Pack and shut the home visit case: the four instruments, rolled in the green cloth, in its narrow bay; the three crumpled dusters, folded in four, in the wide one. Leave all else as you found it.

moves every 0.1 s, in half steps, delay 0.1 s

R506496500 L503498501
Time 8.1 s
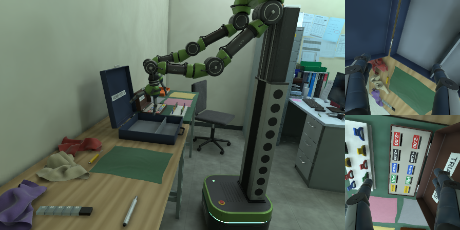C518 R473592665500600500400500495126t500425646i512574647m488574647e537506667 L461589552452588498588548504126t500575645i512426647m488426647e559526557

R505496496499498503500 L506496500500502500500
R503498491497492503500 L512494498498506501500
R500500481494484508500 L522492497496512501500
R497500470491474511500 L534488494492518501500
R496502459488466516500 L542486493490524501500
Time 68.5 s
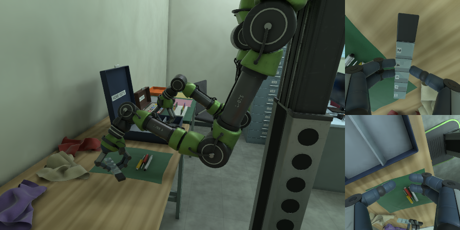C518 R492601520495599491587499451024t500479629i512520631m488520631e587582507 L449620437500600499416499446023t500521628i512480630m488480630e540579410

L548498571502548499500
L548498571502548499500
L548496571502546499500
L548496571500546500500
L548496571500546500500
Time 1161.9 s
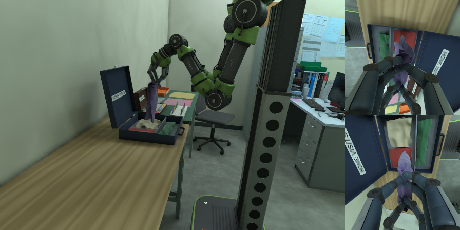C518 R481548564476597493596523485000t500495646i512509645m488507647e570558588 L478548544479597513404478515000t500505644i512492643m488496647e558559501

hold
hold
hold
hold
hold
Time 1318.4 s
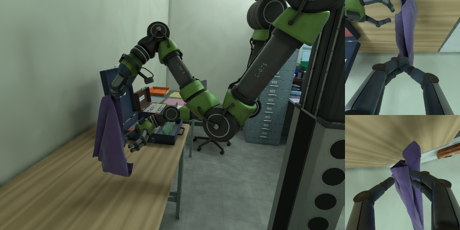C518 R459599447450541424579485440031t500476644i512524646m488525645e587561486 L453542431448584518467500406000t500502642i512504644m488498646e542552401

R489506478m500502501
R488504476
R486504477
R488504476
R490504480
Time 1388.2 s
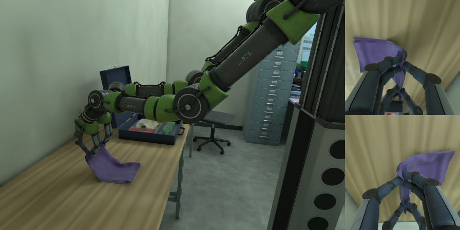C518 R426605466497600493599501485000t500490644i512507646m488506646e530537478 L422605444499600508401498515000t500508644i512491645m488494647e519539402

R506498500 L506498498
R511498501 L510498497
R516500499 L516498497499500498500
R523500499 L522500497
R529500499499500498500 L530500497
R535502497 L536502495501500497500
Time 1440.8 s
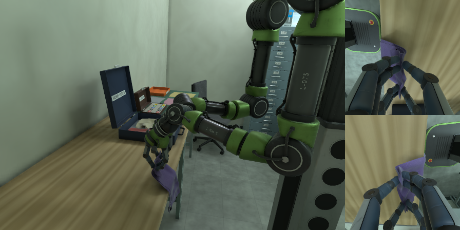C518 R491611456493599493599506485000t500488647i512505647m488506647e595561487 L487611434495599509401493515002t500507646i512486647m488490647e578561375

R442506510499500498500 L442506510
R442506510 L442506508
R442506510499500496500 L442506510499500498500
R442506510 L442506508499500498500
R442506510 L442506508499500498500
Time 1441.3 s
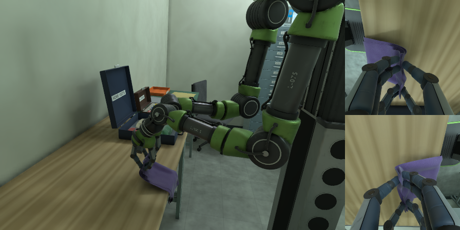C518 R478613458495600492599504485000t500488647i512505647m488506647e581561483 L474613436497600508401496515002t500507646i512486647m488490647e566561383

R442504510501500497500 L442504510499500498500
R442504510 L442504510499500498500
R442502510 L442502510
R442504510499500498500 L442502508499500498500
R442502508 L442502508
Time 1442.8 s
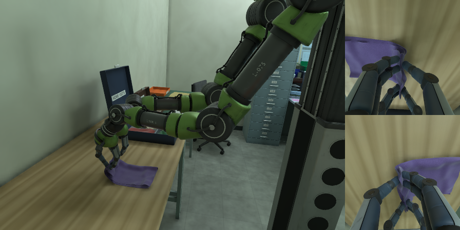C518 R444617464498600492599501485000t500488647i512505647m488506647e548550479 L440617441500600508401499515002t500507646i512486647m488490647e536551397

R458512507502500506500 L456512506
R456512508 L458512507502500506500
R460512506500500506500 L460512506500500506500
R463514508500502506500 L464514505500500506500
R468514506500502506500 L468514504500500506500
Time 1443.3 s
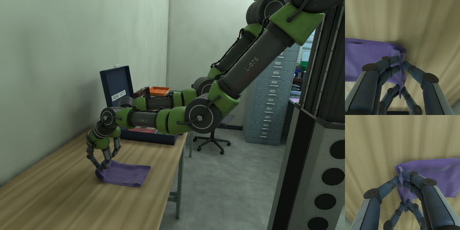C518 R434620465495600493599504485000t500488647i512505647m488506647e539544478 L431620443497600508401496515002t500507646i512486647m488490647e528546400

R472516505502500508500 L472516505501500508500
R478516505502500508500 L476516503
R482516504502500508500 L482516504502500508500
R484512503 L484512503
R490510501499500504500 L490510501502500506500
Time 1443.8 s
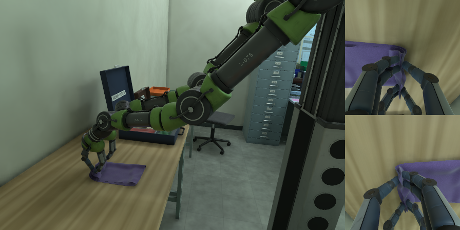C518 R428624466490599494598509485000t500488647i512505647m488506647e532539478 L425624444493599509402491515002t500507646i512486647m488490647e521540402

R494506502 L492504501
L497502499
R503500501501500502500
hold
hold
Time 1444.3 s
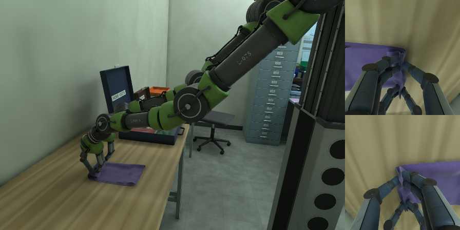C518 R427625466489599494598510485000t500488647i512505647m488506647e530537478 L423625444491599509402490515002t500507646i512486647m488490647e519539403

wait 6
Rt500530481i500479488m500477487 Lt500471481i500523489m500523488
Rt500514491i500495495m500494494 Lt500489492i500509495m500508495
Rt500493498i500514499m500513499 Lt500511498i500494499m500490499
Rt500485499i500520500m500520500 Lt500519499i500488500m500484499
Rt500482501i500521501m500522501 Lt500521500i500486501m500482500
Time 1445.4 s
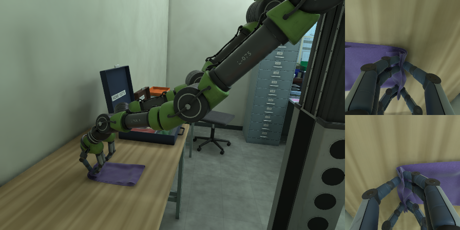C518 R427625466489599494598510485006t500487644i512510645m488510645e530537478 L423625444491599509402490515008t500511644i512485645m488487646e519539403

Rt500487501i500514501m500514501 Lt500515501i500490501m500488501
Rt500496500i500505500m500505500 Lt500505500i500496500m500496500
hold
Rt500501500i500499500 Lt500499500m500501500
R503496501 L502496499
R503494501 L502494499
L502492499
R504492501
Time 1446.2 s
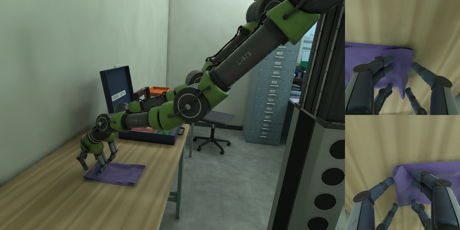C518 R427625466488599494598510485037t500473645i512526647m488527647e530538478 L423625444491599509402490515036t500528645i512474646m488474646e519539403

R504492501 L504492499
R502492499
R502492499 L502494499
L502494499
hold
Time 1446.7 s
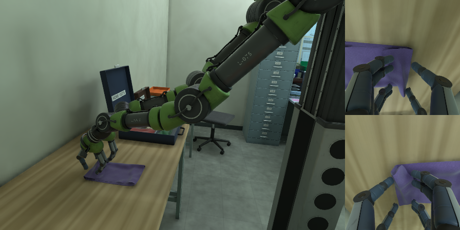C518 R427624466488599494598511485036t500473645i512526647m488527647e531538478 L423624444491599509402490515036t500528645i512474646m488474646e520539402

hold
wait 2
R503492501 L502492499
R503488501 L502488499
R503478501499500498500 L502478499499500498500
R503470501 L504470499
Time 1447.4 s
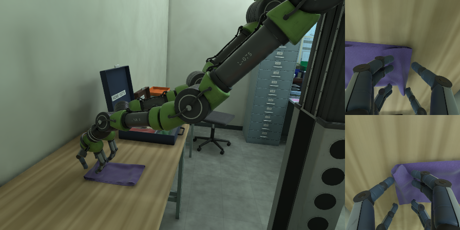C518 R427623466489599494598510485036t500473645i512526647m488527647e531538478 L423623444491599510402490515036t500528645i512474646m488474646e520540402

R504460501499500496500 L504462499499500496500
R508458499499500496500 L508458498499500496500
R518460498500500494500 L518460496498500494500
R530466497 L530466495500500494500
R548476493500500494500 L549476491500500494500
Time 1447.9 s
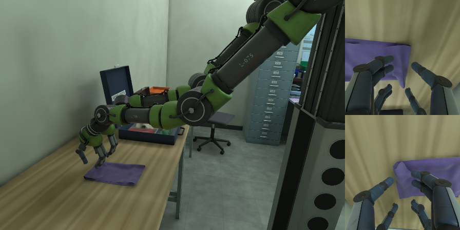C518 R428616466491599493599508485036t500473645i512526647m488527646e535542479 L424616443494599509401492515036t500528645i512474646m488474646e523543401

R564486490498500494500 L564484490500500494500
R576492488498500494500 L578492488498500494500
R582496487498500494500 L582496489498500494500
R584498486500500494500 L584498488498500494500
R584500486500500494500 L582500487500500494500
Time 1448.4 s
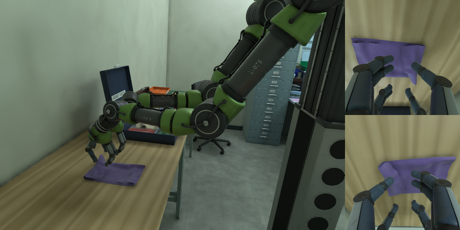C518 R442614464495600493599504484036t500473645i512526647m488527646e549550479 L438613441497600508401496515036t500528645i512474646m488474646e536551396

R578504488500500494500 L577504486500500494500
R572508490498500494500 L572508488500500494500
R562514491498500494500 L562514491498500494500
R554520491 L554520493
R546526494499500496500 L546526494499500496500
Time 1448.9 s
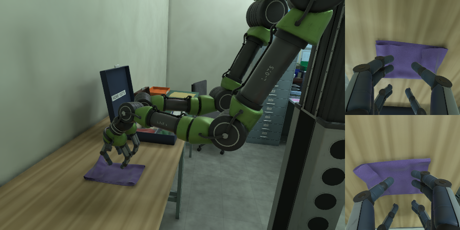C518 R455615462498600492599501484036t500473645i512526647m488527646e559555480 L451614439501600508401500515036t500528645i512474646m488474646e545555393

R540530494 L540530494
R534528495501500496500 L534528494499500496500
R530524495 L530526495
R524518497 L524518497
R518514496 L518514496
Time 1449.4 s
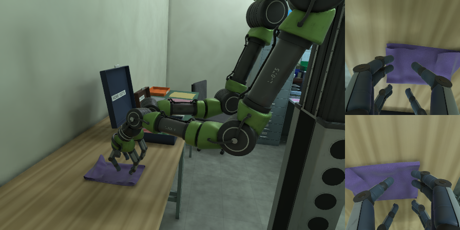C518 R463620461501600492599498484036t500473645i512526647m488527646e564557480 L459620438503600507401502515036t500528645i512474646m488474646e551557390

hold
hold
hold
hold
hold
R502502499 L503500501
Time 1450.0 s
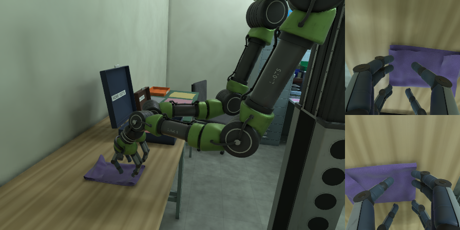C518 R465622461501600492599498484036t500473645i512526647m488527646e566557481 L461622437504600507401503515036t500528645i512474646m488474646e552558390

R502504499 L501504502
R500512500 L499512503502500499500
R498516501 L496518501
R496522501 L496522501
R496522501498500501500 L496522501
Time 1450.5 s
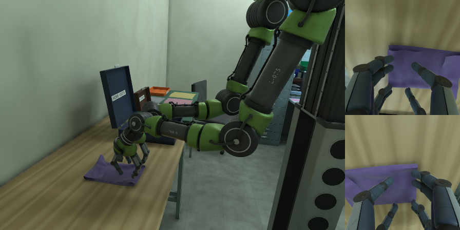C518 R465624461501600492599497484036t500473645i512526647m488527646e565557481 L460624438504600508401503515036t500528645i512474646m488474646e552558390

R496518501 L498518501
R498512501 L500514500
R500506500
hold
hold
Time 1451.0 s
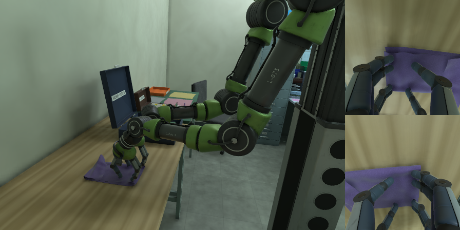C518 R464628461501600491599497484036t500473645i512526647m488527646e564557480 L460627438504600508401503515036t500528645i512474646m488474646e550557391

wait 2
R502500499 L501500502
R502502499 L501502502
R502504499 L503506501
R502506499 L502508499
R502506499 L502508499
R502506499 L502508499
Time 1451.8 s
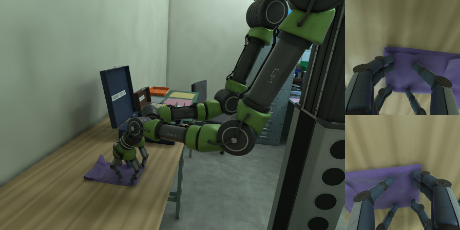C518 R464628461501600491599497484036t500473645i512526647m488527646e564557480 L460628438504600508401503515036t500528645i512474646m488474646e550557391

R502506499 L503506501
R502506499 L503506501
R502506499 L503508501
R502508499 L503510501t500498500i500501500m500502500
Lt500495499i500504500m500504499
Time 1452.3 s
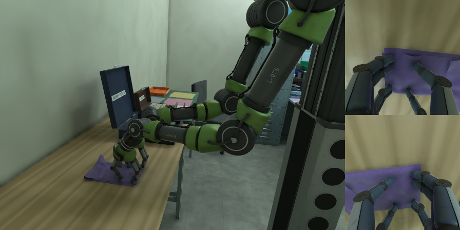C518 R464630461501600491599498484036t500473645i512526646m488527646e564557480 L460630438504600508401503515036t500527645i512474646m488474646e550557391

R502506499 L503506501t500492498i500506499m500507498
R502504499
Lt500497500i500504500m500503500
R502504499
Lt500502501i500501501m500499501
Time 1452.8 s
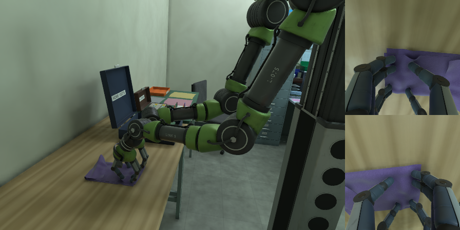C518 R464630461501600491599497484036t500473645i512526646m488527646e563557480 L460630439504600508401503515024t500520643i512478645m488480645e549557391

Ri500499501
hold
Lt500502501m500499501
Rt500504500i500497501m500496500 Lt500499500i500502501m500501500
Ri500496500m500495500 Lt500489497i500509499m500508498
R502504499t500505500i500495500 L502506499t500479491i500517495m500517494
Rt500505500m500495500 Lt500473486i500523492m500522491
Rt500504500i500496500m500495500 Lt500479489i500520493m500519493
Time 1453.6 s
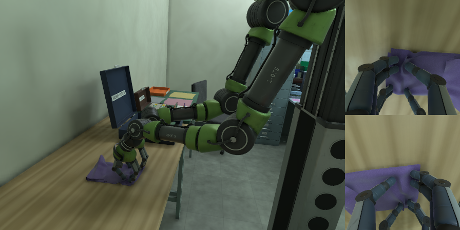C518 R464630461502600491599497484029t500477645i512524646m488522646e563557480 L460630439504600508401503515003t500509640i512487643m488489643e549557391

Rt500504500i500496500m500495500 L502502499t500486493i500515495m500514494
Rt500504500m500495500 Lt500488495m500513495
R503502501t500504500i500496501m500495500 L504504499t500487495i500513495m500513494
Rt500505500m500495500 Lt500487494m500514494
R503504501t500505500i500502501m500495500 Lt500486493i500514494m500515493
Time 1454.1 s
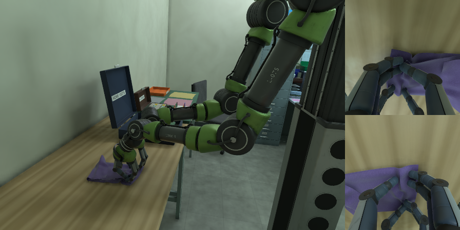C518 R464630461501600491599497484018t500483645i512520646m488516647e563557480 L460630438504600508401502515000t500503638i512493643m488494643e550557391

Rt500505500m500495500 Li500515494
Rt500505500m500495500 Lt500486492i500515493m500516492
Rt500505500m500494499 L504508501t500485492
Rt500505500m500494499 Li500516493
Rt500505500m500494500 L504506499
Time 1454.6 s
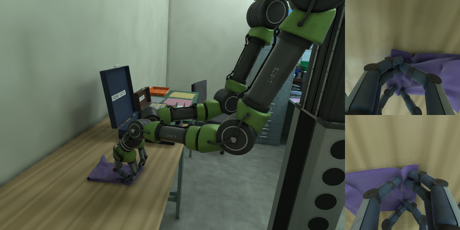C518 R464630461501600491599498484009t500489646i512521646m488510647e563557480 L460630438503600508401502515000t500502638i512493643m488494644e550557391

Rt500505500m500495500 Lm500516492
Rt500506500m500495500 L504506499
R504506501t500506499m500494499 Lt500484491m500517491
Rt500507497i500497499m500494497
Rt500518490i500486496m500484492
R504506501t500528482i500478492m500476487 L504504499
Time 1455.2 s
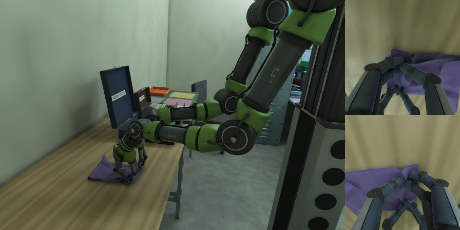C518 R463630461501600491599498484003t500493646i512521646m488507648e563557480 L460630438503600508401502515000t500502639i512494643m488494644e550557391

Rt500530479i500477491m500473485
Rt500527481i500485493 L504506499
Ri500487494
R503504501t500526482
hold
hold
R504506501
hold
hold
R503504501
hold
hold
R503506501
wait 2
R504504501
hold
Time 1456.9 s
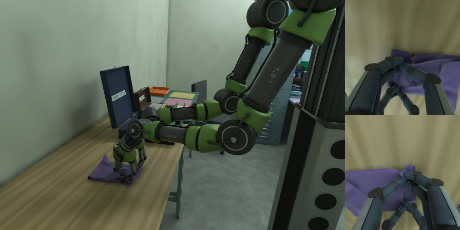C518 R464630460501600491599498484000t500498644i512510643m488506647e563557480 L460630438504600508401502515000t500502639i512494644m488494644e550557391

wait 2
R503502501 L504504499
R503498501 L502500499
R501492502 L500492500
R498484501 L500484500i500517492
R496474501 L498476501
R494468502 L498470501t500486492m500515492
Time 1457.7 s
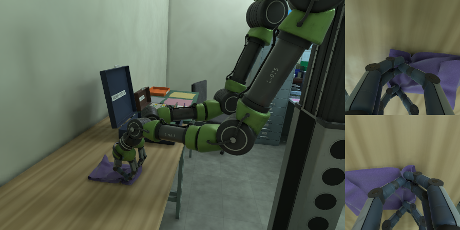C518 R463629461501600491599497484000t500498644i512510643m488506647e563557480 L459629439504600508401503515000t500500638i512495643m488497643e550557391

R494464502 L494464502i500516492m500514493
R494464500 L494464502
R494464500502498499500 L492464501t500485492
R494464500 L494466500i500517491m500514492
R494468500 L494466502t500485491
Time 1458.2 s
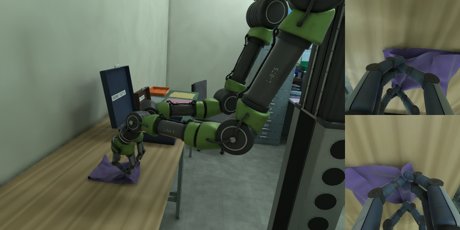C518 R462622461501600492599497485000t500498644i512510643m488506647e563556480 L458622439504600508401503515000t500500639i512495644m488498643e549557391

R494470500 L496470501t500484491m500515492
R496478501 L498476501
R498484501 L500484500
R500490500 Lt500484490i500518491
Lm500516491
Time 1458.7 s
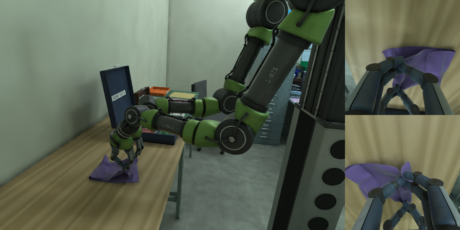C518 R461617461502600492599497485000t500498644i512510643m488506647e562556480 L457617439504600508401503515000t500499639i512495644m488498643e549557391

hold
Li500518490
hold
hold
L502498499
hold
hold
R500500500
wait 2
R502498499
hold
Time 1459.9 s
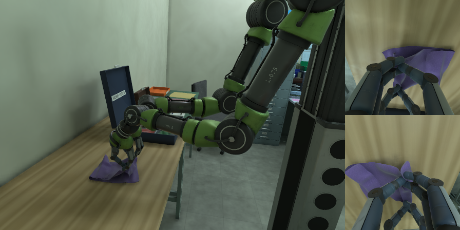C518 R460617461502600492599497485000t500498644i512510643m488506647e562556480 L457617439504600508401503515000t500499639i512496644m488498643e549557391

hold
R504500499 L502500499
R506502500 L504502501
R508506499 L508506499
R512510498 L514512498
R516514497 L518516496
R518518496 L518518498
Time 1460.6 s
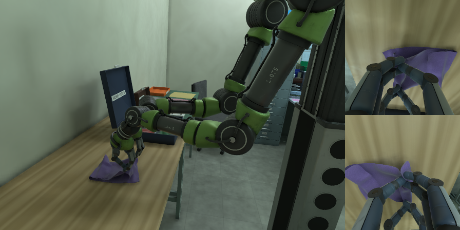C518 R461618461502600492599497485000t500498644i512510643m488506647e562556480 L458619439504600508401503515000t500499639i512496644m488498643e549557391

R518520498 L518518498
R518522498 L518520498
R516522499 L516520497
R512520498 L512520498
R508520498 L508520498
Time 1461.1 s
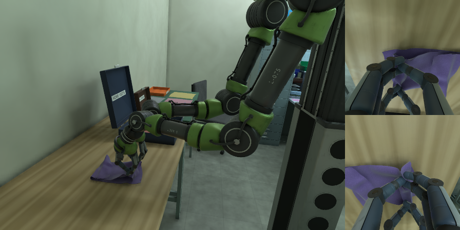C518 R465622460502600492599497485000t500498644i512510643m488506647e565557480 L461623438504600508401503515000t500499639i512496644m488498643e552558390

R504520499 L502520499
R500518500 L500518500
R498516501 L498516501
R498512501 L500512500
R500508500 L500508500
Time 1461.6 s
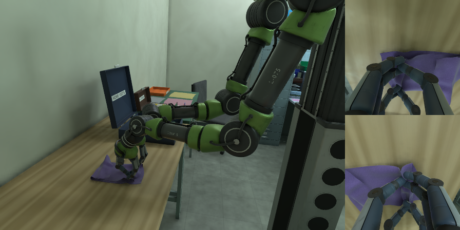C518 R465626460502600492599497485000t500498644i512510643m488506647e565557480 L461627438504600508401503515000t500499639i512496644m488498643e552558390

L500504500
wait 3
Rt500521485i500490495m500478488 Lt500488492i500515492m500513493
Rt500503495i500501500m500496496 Lt500504500i500499498m500497499
Rt500480501i500515503m500516500 Lt500524506i500481502m500480503
Rt500472502i500520504m500518500 Lt500530506i500475502m500477503
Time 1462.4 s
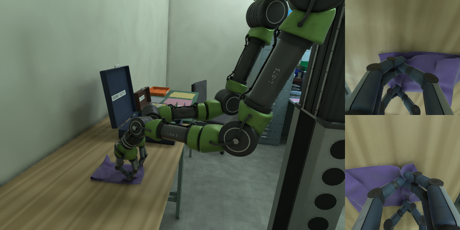C518 R464627460502600492599497485000t500497643i512510643m488506646e565557480 L461628438504600508401503515000t500500639i512496644m488498644e551558390

Rt500469503i500520503m500526501 Lt500528506i500476503m500478503
Rt500483501i500511501m500516500 Li500486501m500485501
Rt500494500i500504500m500509500 L502498499
Rm500502500 Li500498500
hold
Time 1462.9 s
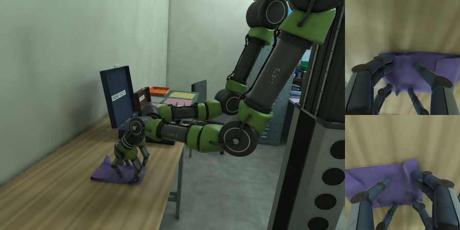C518 R465627460502600492599497485045t500468645i512530646m488530646e565557480 L461628438504600508401503515042t500530646i512470647m488472647e551558390

Rt500501500
hold
L502496499
R502496499
R502494499 L502494499
hold
R502494499 L502494499
